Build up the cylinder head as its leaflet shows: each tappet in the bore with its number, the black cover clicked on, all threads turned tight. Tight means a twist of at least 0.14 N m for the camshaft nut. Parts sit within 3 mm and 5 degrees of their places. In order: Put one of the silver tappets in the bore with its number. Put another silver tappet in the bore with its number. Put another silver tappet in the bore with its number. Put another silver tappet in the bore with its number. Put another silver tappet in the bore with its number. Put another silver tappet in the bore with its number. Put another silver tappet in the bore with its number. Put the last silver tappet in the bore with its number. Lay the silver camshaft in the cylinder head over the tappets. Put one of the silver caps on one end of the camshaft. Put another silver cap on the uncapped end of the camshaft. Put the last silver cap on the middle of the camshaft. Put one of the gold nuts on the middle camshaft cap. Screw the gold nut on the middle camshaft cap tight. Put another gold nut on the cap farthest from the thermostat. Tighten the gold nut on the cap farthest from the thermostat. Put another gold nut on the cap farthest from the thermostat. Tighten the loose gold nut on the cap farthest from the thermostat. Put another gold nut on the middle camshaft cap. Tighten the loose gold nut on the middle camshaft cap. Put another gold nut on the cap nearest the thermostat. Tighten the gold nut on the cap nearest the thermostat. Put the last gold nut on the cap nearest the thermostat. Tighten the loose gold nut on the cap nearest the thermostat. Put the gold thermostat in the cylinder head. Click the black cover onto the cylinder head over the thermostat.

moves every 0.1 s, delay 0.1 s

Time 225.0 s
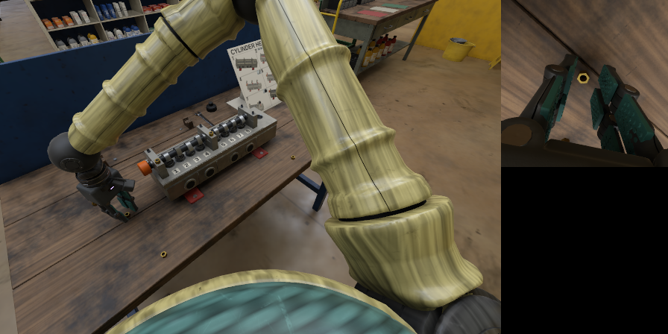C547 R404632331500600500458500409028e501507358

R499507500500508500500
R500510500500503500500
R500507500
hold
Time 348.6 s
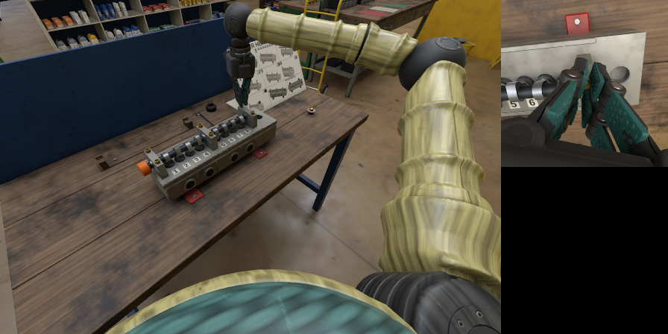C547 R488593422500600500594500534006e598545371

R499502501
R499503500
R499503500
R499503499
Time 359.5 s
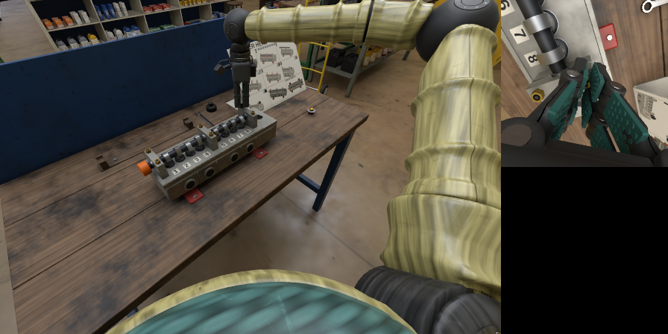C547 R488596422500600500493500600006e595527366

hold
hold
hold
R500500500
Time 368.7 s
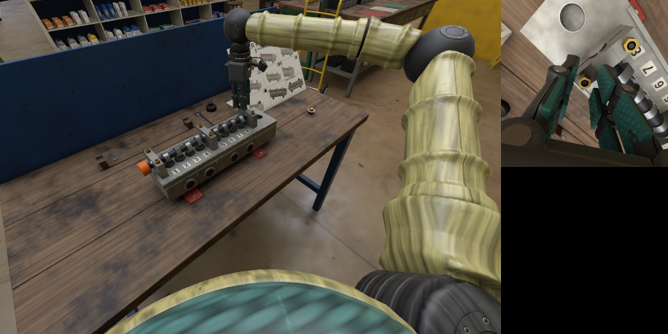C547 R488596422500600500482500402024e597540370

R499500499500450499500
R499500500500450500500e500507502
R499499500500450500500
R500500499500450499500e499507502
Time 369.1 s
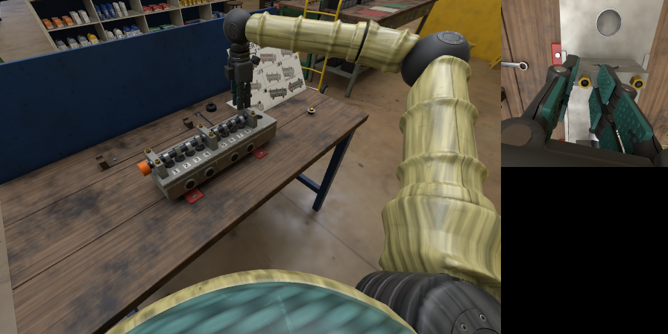C547 R488597422500600500555500417024e597543370

R499499499500450499500
R499500500500450500500e501506501
R500499500500450500500
R500500499500450500500e501507501
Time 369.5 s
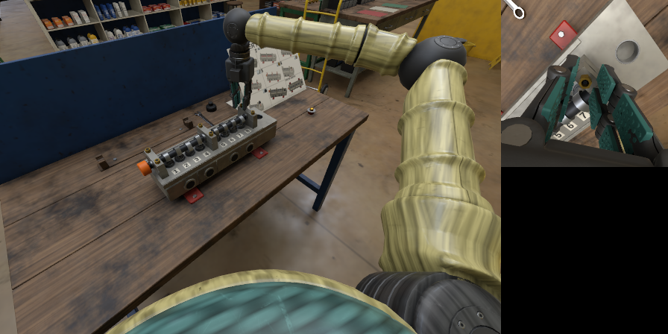C547 R488597422500600500597500477024e597545371

R499500499501450500500
R500500500501451499500e501506501
R500498500500464499500
R500500499500484500500
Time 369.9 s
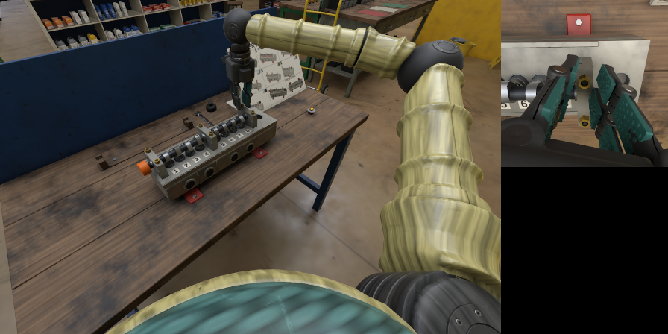C547 R488596422500600501588500548024e598547371

R500501499500496500500
R500500500
hold
R499500499500500500476
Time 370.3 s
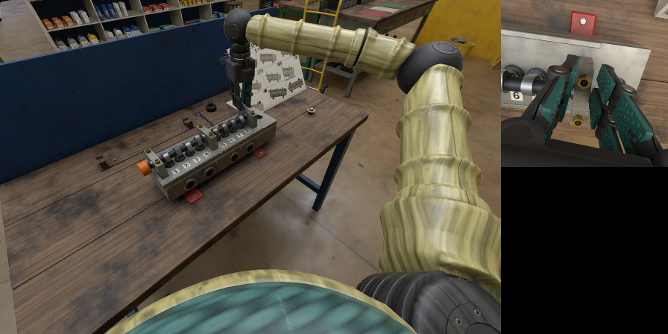C547 R488597422500600500583500555024e598548371

hold
hold
hold
R500499499500501500500
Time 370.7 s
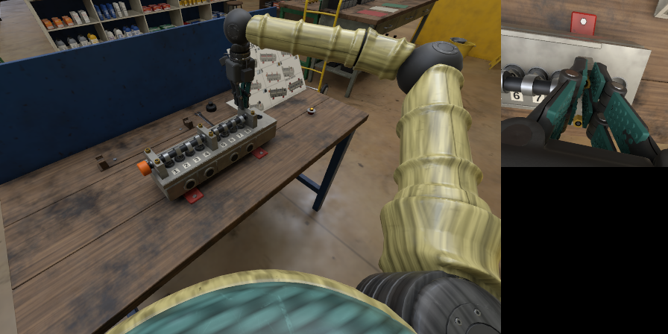C547 R488597422500600500583500555007e598548371

R500499500500514500500
R500499500500534500500e499498500
R499499499500547501500
R499499499500551501500e500496499
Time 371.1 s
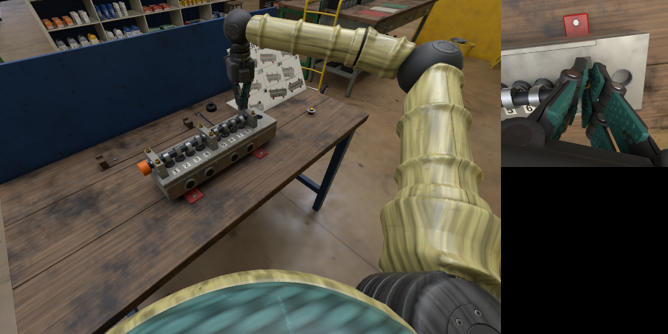C547 R488597422500600500597500524006e598547371

R500499499500551501500
R500499499500550500500e500495499
R500499499500550500500
R499499500500551501500e499495499
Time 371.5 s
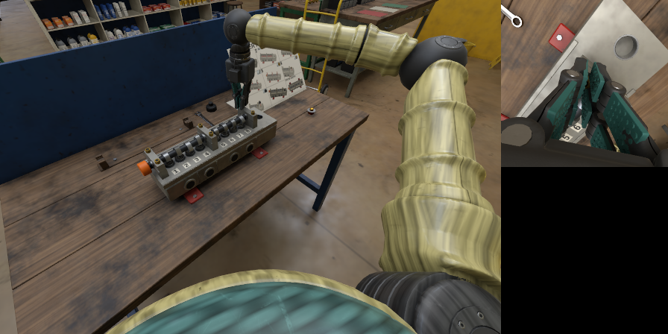C547 R488597422500600500587500450006e598545371

R499499499500551501500
R500499499500551501500e500496499
R500499499500551501500
R500499500500551501500e500495499
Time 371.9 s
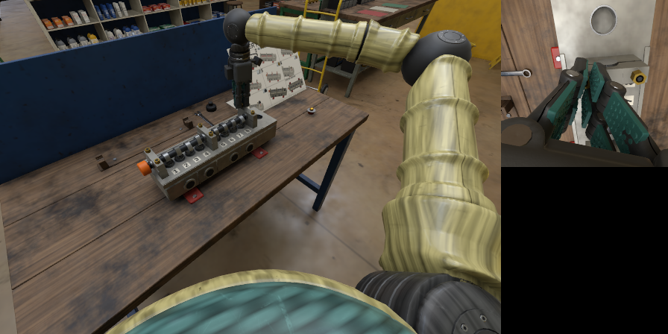C547 R488597422500600500517500402006e597541370

R500499500500551501500
R499499500500551501500e500494498
R500499499500551501500
R500499499500551501500e501495498
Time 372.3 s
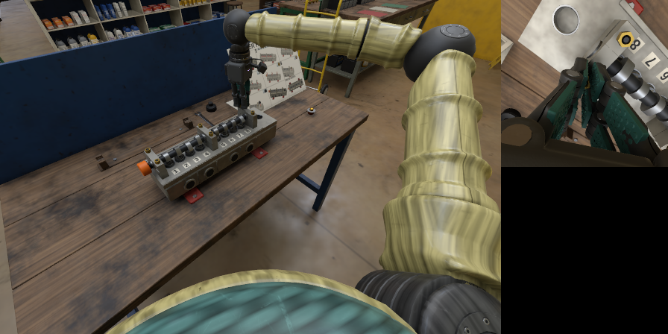C547 R488597422501600500451500413006e597539370

R500499499500551501500
R500499499500551501500e500494498
R499499499500551501500
R500499499500551501500e500493498
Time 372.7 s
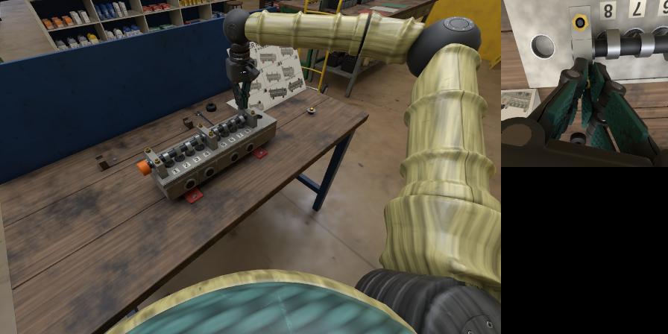C547 R488597422501600500404500471006e597536369

R500499499500551501500
R500499499500551501500e500494498
R500499499500551501500
R500499499500551501500e499493498
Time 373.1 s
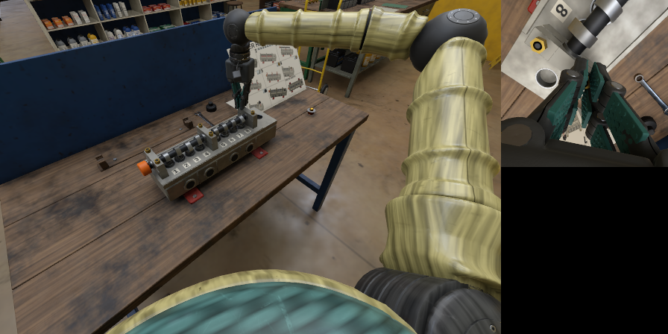C547 R488597422500600500412500547006e596533368

R499499499500551501500
R499499499500550501500e500492497
R499499499500547501500
R500499499500535501500e500495498
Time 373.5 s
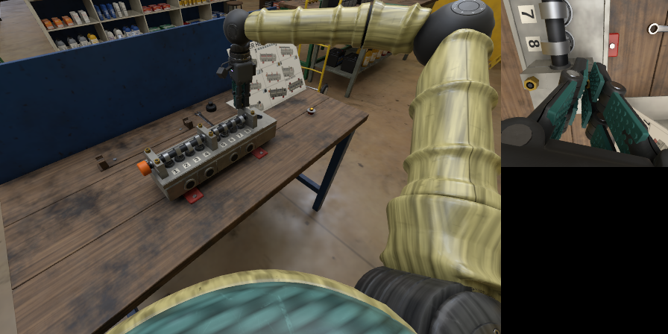C547 R488597422500600500477500597006e595528367

R500499500500521501518
R500499500500509501500
hold
R499500499500500500500
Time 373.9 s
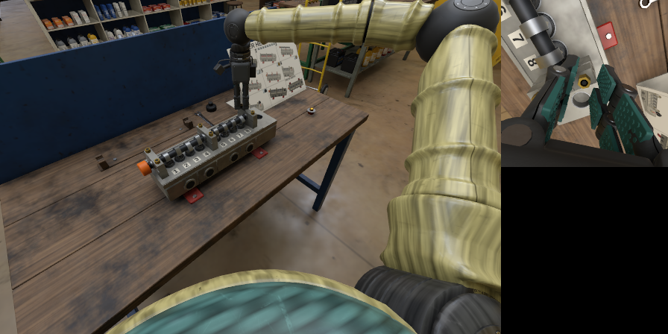C547 R488597422500600500496500600024e595527366

R499500499500494500500
R500500499500474500500e501506502
R500500500500455499500e502510503
R500500500501448499500
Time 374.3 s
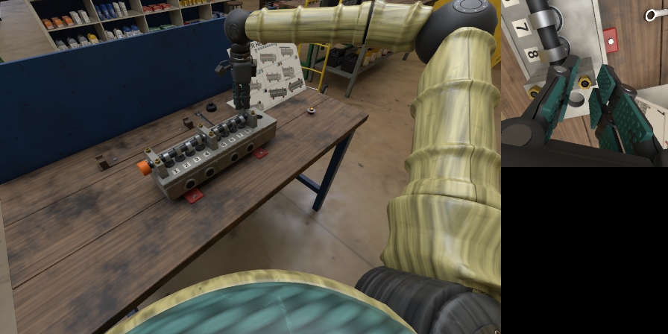C547 R488597422500600500470500595024e596528367

R499499500501448500500e502510503
R499499499500449500500
R500500500500449499500e501510503
R500500500500450499500
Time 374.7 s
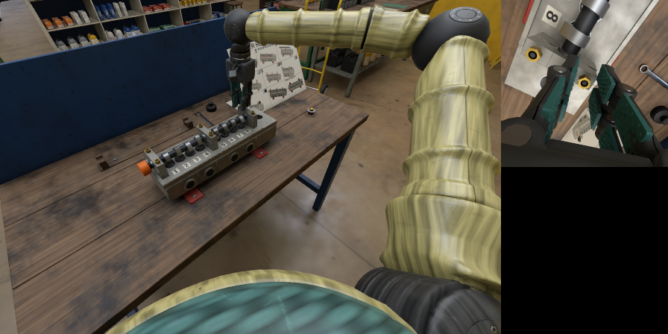C547 R488597422500600500407500537024e596533368

R500500499500450499500e502509502
R499499499500450500500
R499500500500450500500e501508502
R499500500500450499500
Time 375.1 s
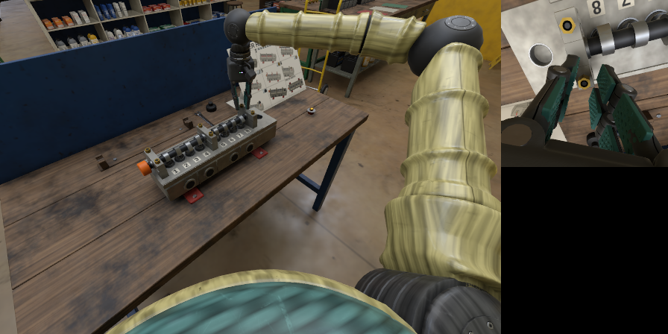C547 R488597422500600500407499462024e597537369

R500500499501450499500e501508502
R500499499501450500500
R500500500500450500500e501508502
R499500500500450499500
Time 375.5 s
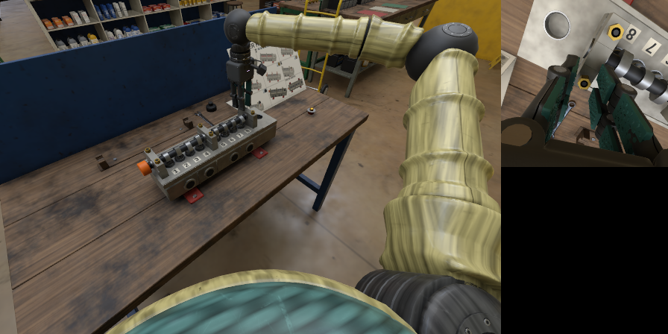C547 R488597422500600500459500409024e597540370

R499500500500450499500e500507502
R499499499500450499500
R500500499500450500500e501506501
R499499500500450500500e502508501
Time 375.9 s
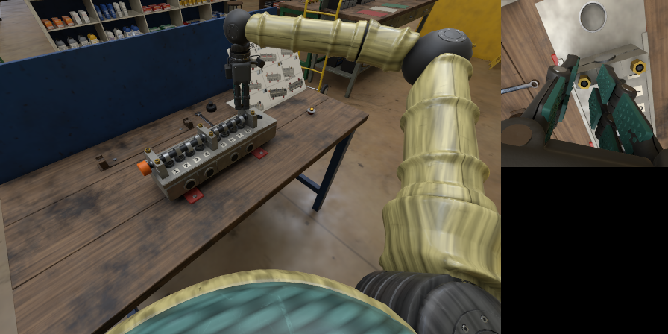C547 R488597422500600500524500403024e597541370

R500500500501451500500
R500500499501450499500e501506501
R499499499500450499500
R499500500500450499500e501506501
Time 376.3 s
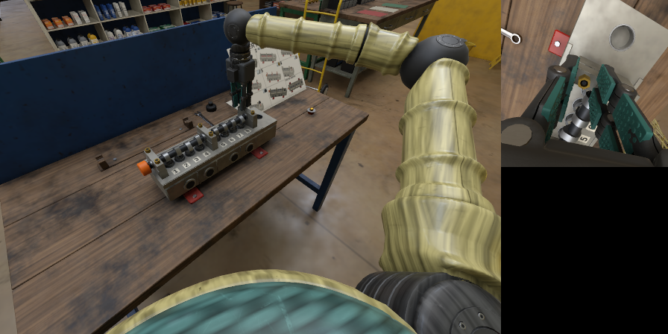C547 R488597422500600500589500454024e597544371

R499500500500450500500
R500500499500450500500e501507501
R500499499500450499500
R500500500500451499500e501506501
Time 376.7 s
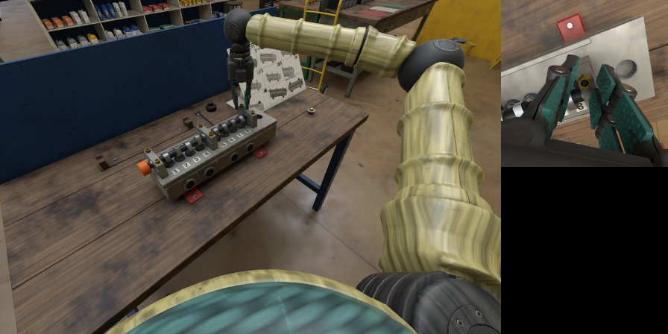C547 R488597422500600500598500519024e598546371

R499499500500467500500
R500500499500488500500
hold
R499500500500500500500
